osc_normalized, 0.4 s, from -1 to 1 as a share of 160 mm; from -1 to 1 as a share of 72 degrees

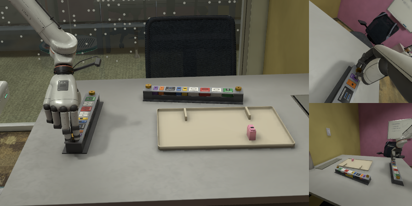R 476 -245 67, 1 0 -100, -4 -100 0, 16, tips 20 48 176, 33 86 177, 8 84 177, -14 57 88, -30 57 79. Base. Camera 624 -1525 741, 9 91 -41, 99 -11 -2

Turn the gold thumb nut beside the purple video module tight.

[0.006, -0.003, -0.004, -0.002, 0.005, -0.583, 1.00, 0.000, 0.000, 0.000, 0.000, 0.000, 0.000, 0.001, 0.008, 0.003, 0.003, 0.006, -0.022, -0.006, 0.010, -0.024, 0.000, 0.000, 0.000]
